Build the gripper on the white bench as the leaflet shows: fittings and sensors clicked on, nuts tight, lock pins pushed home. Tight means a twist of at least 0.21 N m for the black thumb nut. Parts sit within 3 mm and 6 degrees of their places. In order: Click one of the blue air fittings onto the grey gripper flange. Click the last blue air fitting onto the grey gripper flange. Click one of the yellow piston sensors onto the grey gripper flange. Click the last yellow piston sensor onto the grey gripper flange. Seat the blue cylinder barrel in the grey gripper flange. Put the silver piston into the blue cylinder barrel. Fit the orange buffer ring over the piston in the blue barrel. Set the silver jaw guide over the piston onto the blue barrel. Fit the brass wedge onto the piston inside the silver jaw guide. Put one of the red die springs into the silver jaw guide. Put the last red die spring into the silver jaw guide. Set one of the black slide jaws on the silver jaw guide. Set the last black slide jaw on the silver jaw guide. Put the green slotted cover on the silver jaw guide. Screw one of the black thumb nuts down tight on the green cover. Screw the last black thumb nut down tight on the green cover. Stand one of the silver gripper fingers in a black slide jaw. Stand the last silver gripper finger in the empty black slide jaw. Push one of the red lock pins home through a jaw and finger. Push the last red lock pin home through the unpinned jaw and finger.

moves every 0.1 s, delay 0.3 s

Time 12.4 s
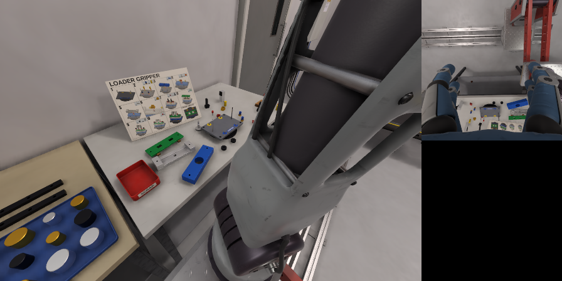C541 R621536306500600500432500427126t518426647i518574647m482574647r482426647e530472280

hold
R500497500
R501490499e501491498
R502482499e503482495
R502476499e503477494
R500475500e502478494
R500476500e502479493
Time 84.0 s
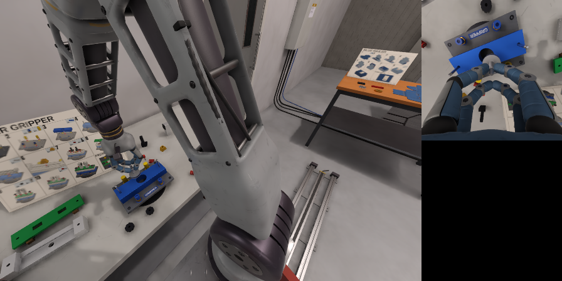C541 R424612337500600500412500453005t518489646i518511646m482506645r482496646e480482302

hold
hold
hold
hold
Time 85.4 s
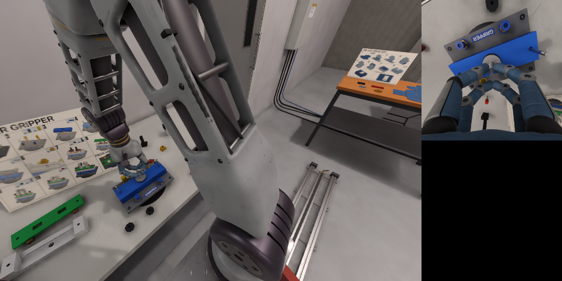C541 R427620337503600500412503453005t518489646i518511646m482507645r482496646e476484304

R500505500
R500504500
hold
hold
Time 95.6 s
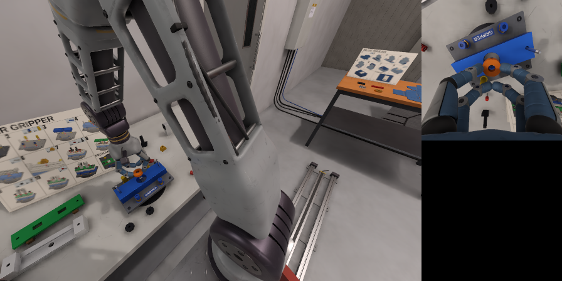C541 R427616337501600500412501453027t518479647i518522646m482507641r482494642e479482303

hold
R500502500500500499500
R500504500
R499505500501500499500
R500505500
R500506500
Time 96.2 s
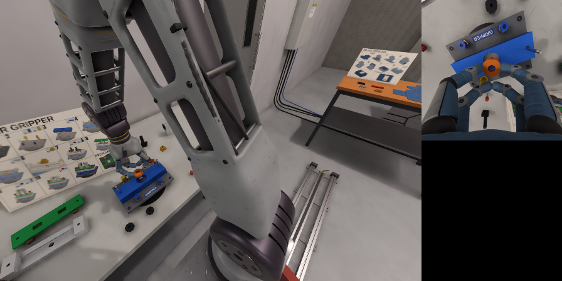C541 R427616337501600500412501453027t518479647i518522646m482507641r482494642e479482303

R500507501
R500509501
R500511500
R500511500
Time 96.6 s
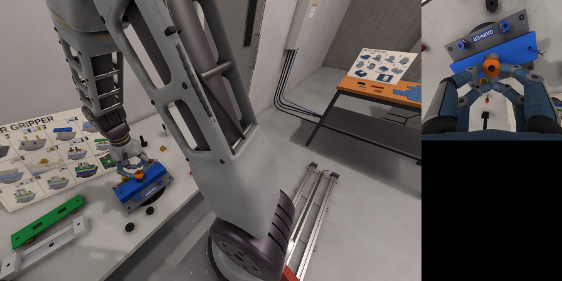C541 R427619337502600501412502453027t518479647i518522646m482507641r482494642e477483304

R500508500
R500505500
hold
R500501500
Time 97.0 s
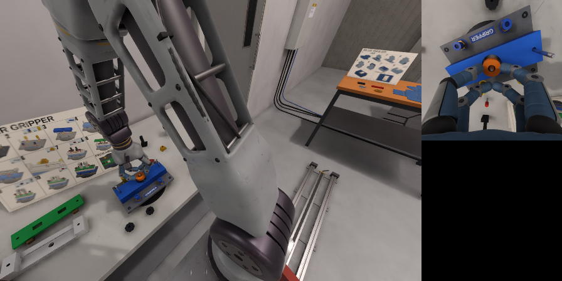C541 R427623337502600501412502453027t518479647i518522646m482507641r482494642e474485306

hold
hold
hold
hold
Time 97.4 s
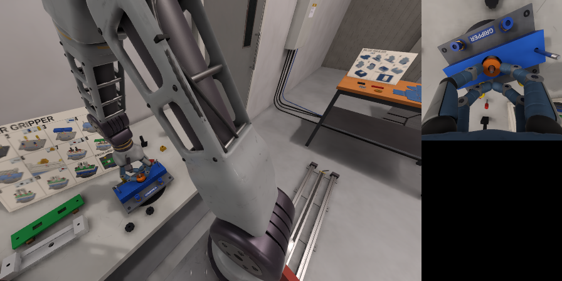C541 R427624337502600501412502453027t518479647i518522646m482507641r482494642e473486306

Rt500507498i500491498m500499500r500501500
Rt500499500i500499500m500499500r500501500
Ri500501500m500501500r500499500
Rt500499500
Ri500501500m500502500r500498500
Rt500499500
Rt500495500i500505500m500506501r500494501
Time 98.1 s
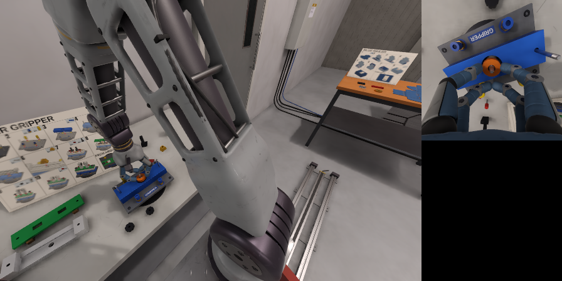C541 R427624337502600501412502453030t518477647i518523647m482508642r482493642e473486306

Rt500494500i500506500m500513503r500487503
Rt500496500i500505500m500514504r500485504
Rt500500499i500501500m500512503r500487503
Rt500501500i500499500m500508502r500492502
Rt500501500i500498500r500495501
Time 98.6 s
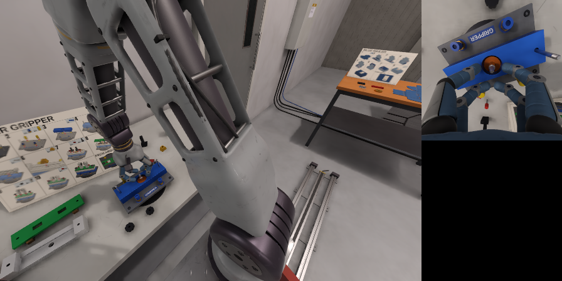C541 R427624337502600501412502453038t518473647i518527647m482513643r482488643e473486306

R499493499t500497500i500502500m500506501r500494501
R498481498500501500500t500493500i500506500m500508500r500491500
R491472490500506500500t500490500i500510500m500511500r500489500
R479473479500515500500t500489500i500511500m500512500r500488500
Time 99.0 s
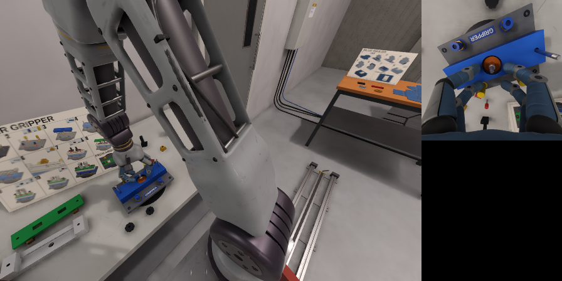C541 R427624337502600501412502453039t518473647i518528647m482526646r482475646e473486306

R469478468500522500500t500491500i500509500m500510500r500490500
R464484463500525500500t500495500i500506500r500494500
R462490461500526500500
R461495461499527501500
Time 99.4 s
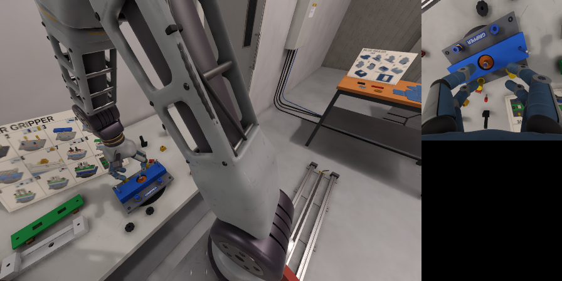C541 R423615333502600501407502463057t518463647i518536647m482536646r482464647e477482301

R462500462499527501500
R462507462500527501500
R462513462500527501500
R463515462500526501500
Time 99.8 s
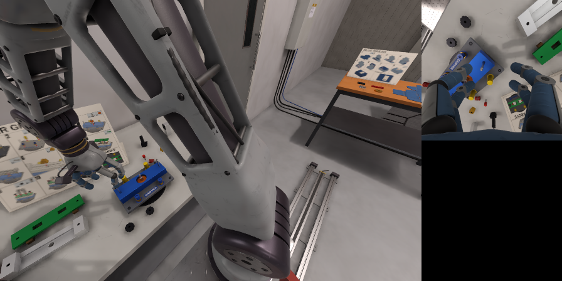C541 R407610317502600500400502499067t518458647i518542647m482542646r482459647e472483293

R464517464499526501500
R463518463499526501500
R464519464500526501500
R465519465500525501500
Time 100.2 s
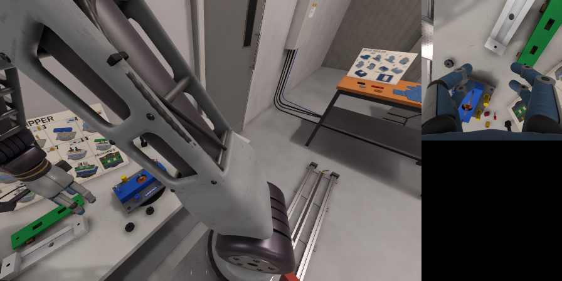C541 R392614301502600500407501537067t518458647i518542647m482542646r482459647e461489288

R472522472499520501500
R483526483499512501500
R493522492500505501500
R498511498
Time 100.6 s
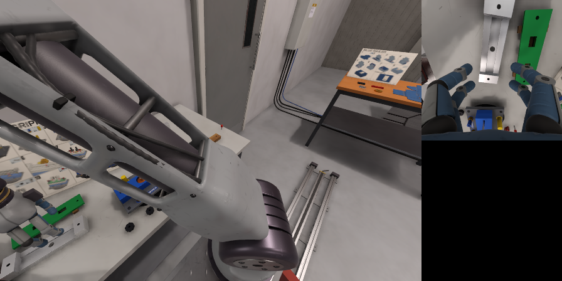C541 R377622286501600500427501568067t518458647i518542647m482542646r482459647e448498282

R500502499500500500500
hold
R500500500
hold
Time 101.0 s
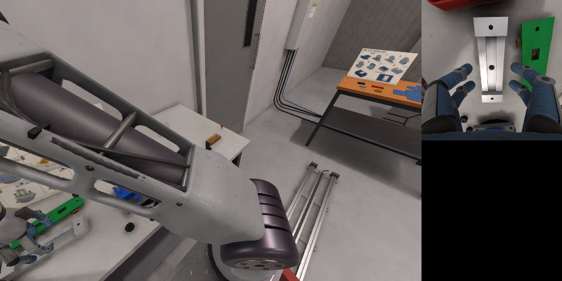C541 R372630281501600500435500576067t518458647i518542647m482542646r482459647e442503280

hold
R500508499
R500516499
R500521499
R500519499
R500516499
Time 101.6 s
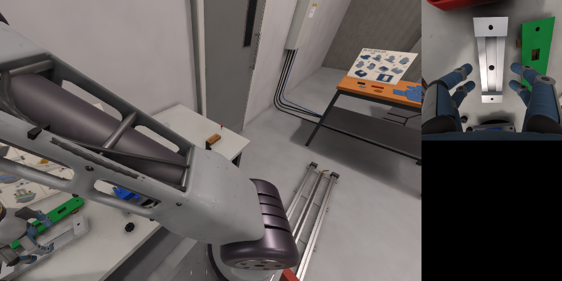C541 R372631281501600500435501576067t518458647i518542647m482542646r482459647e441504280

R500510500
R500505500
hold
hold
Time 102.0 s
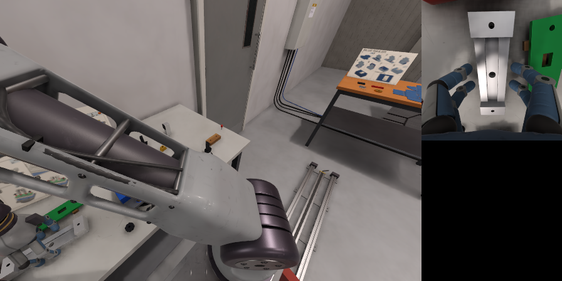C541 R372639281501600500435501576067t518458647i518542647m482542646r482459647e438508279

Rt500504500i500497500m500496500r500504500
Rt500507500i500493500m500493500r500507500
Rt500510500i500490500m500490500r500510500
Rt500511500i500488500m500489500r500511500
Rt500502499i500496499m500496499r500504499
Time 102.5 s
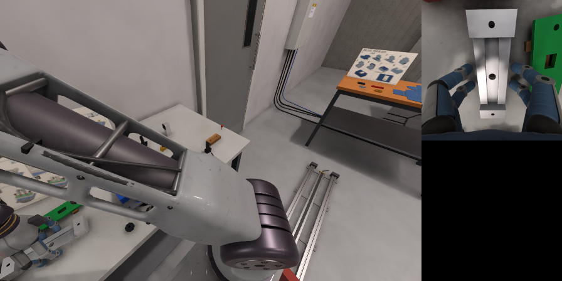C541 R372640281501600500435501576065t518460647i518541647m482540646r482460647e437509279

R501500500t500513497i500478495m500479495r500520495
Rt500527490i500459484m500460484r500539484
Rt500536485i500449475m500449476r500550475
Rm500451476
hold
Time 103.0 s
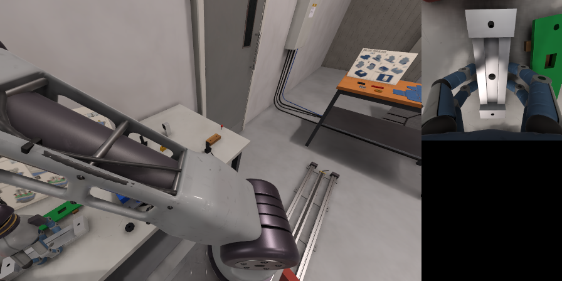C541 R372640281501600500435501576051t518467646i518534647m482534646r482467646e437509280

hold
R501486502r500548476
R505472505
R514461513
R523458522500499500500
R530459528500498500500
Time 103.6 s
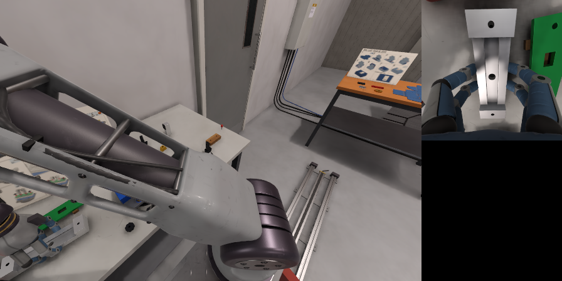C541 R373637281501600500435501576049t518468646i518533646m482533646r482468646e438508280

R532462529500498500500
R534467531500498500500
R535469532500498500500
R537474534500497499500
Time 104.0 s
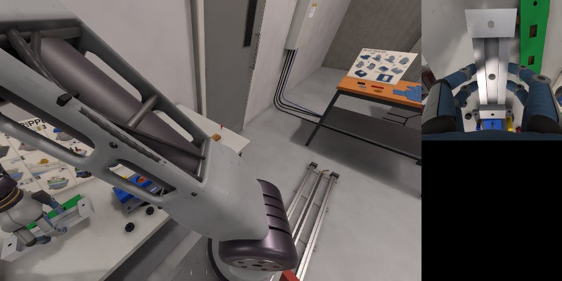C541 R383621290500600500434501575049t518468646i518533646m482533646r482468646e450496283

R538477535500497499500
R539483537500497499500
R540487537500498500500
R541493538501498500500
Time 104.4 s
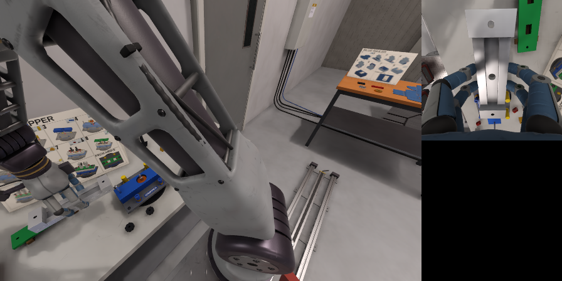C541 R397609304500600499431501572049t518468646i518533646m482533646r482468646e466486288

R541495538501497500500
R541497538500497499500
R538499535500498500500
R528508525501498500500
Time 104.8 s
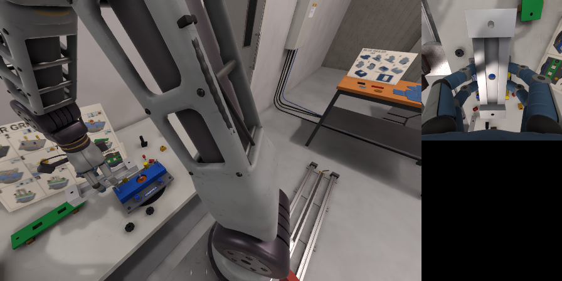C541 R414605320500600499428500570049t518468646i518533646m482533646r482468646e478480292

R516516515
R506514507
R502506502500500499500
R500500500
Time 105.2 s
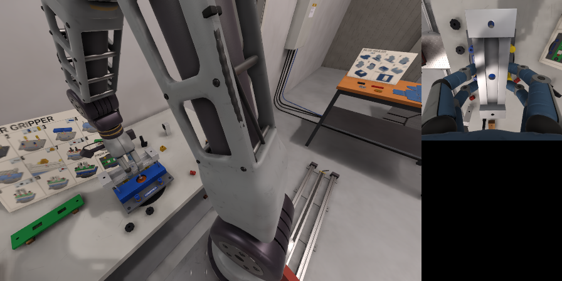C541 R428607332499600499426500567049t518468646i518533646m482533646r482468646e486478297

hold
hold
hold
hold
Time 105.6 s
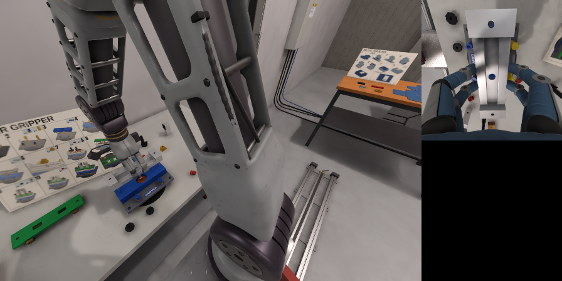C541 R429610333500600499426501567049t518468646i518533646m482533646r482468646e484479299

R500501500
R501503499
R501504499
R501503499
R500503500
R500504500
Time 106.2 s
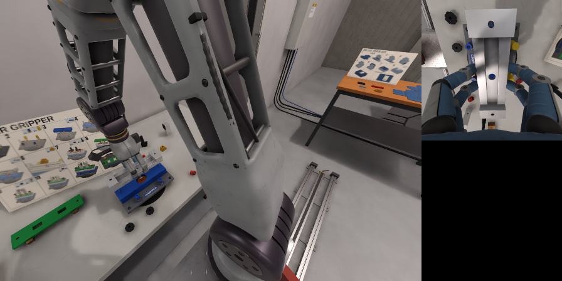C541 R429612333500600499426501567049t518468646i518533646m482533646r482468646e483480299

R500506500
R500507500
R500504500
hold
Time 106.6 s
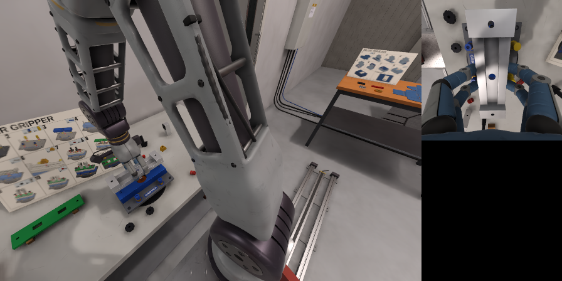C541 R429614333500600499426501567049t518468646i518533646m482533646r482468646e482480300

hold
hold
hold
R500499500
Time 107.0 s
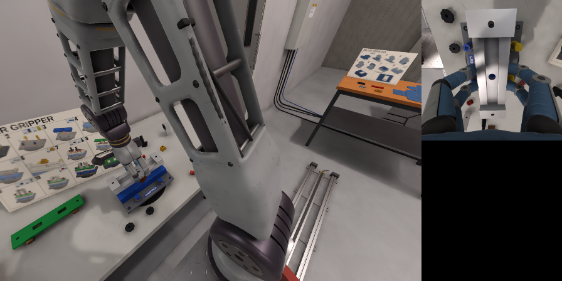C541 R429616333500600499426501567049t518469646i518533646m482533646r482468646e481481301

R500501500
R500509500500500499500
R500517500
R500517500
R500511499
R500507499
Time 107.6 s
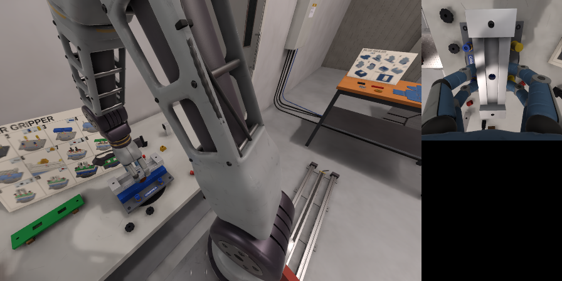C541 R429618333501600499426501567049t518469646i518533646m482533646r482468646e479482302

R500505500
R500502500
hold
hold
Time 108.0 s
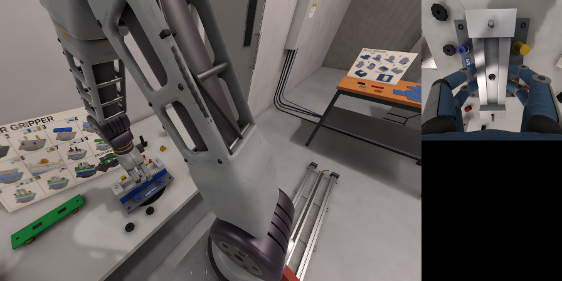C541 R429624333501600499426502567049t518469646i518533646m482533646r482468646e475484304

R500500500500500500500
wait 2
R500501500t500518495i500472492m500472492r500527492
Rt500499500i500499500m500499500r500501500
Ri500500501m500500501r500500501
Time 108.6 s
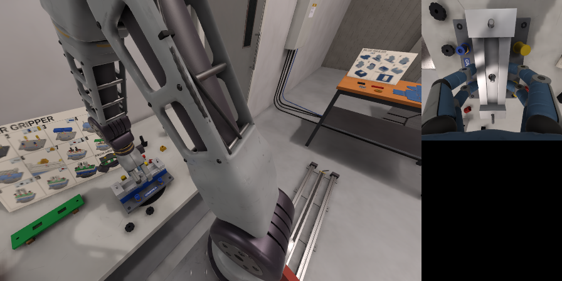C541 R429624333501600499426501567050t518467646i518534646m482534646r482467646e475484304

Ri500501500m500501500r500499500
Rt500501500
Rt500499500i500500499m500500499
R500501500t500496500i500503500m500503500r500497500
Rt500496500i500504500m500504500r500496500
hold
Ri500501500m500501500
R500493500
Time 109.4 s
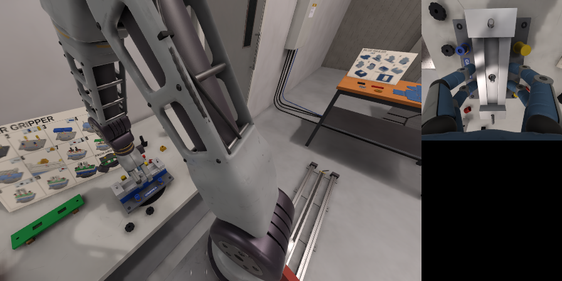C541 R429625333501600499426501567057t518464646i518537646m482537646r482464646e475484304

R500481500
R501470505t500503500i500497500m500497500r500504500
R502465514500499500500t500507501i500493500m500493501r500507501
R504470528500498500500t500510500i500490500m500490500r500510500
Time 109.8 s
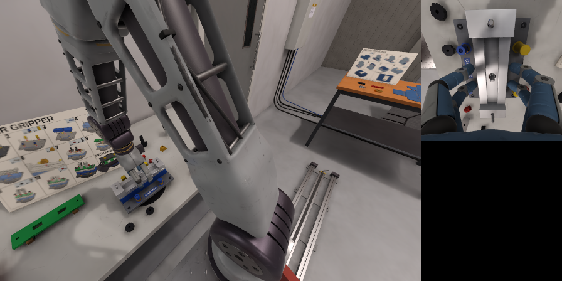C541 R429623333501600499426501567061t518462646i518539646m482539646r482462646e475484304

R505483543500497500500t500511500i500488500m500489500r500511500
R506497552500497500500t500503499i500495499m500495499r500505499
R506507554500497500500t500515496i500479494m500479494r500522494
R506514553501496500500t500501500i500499500m500499500r500501500
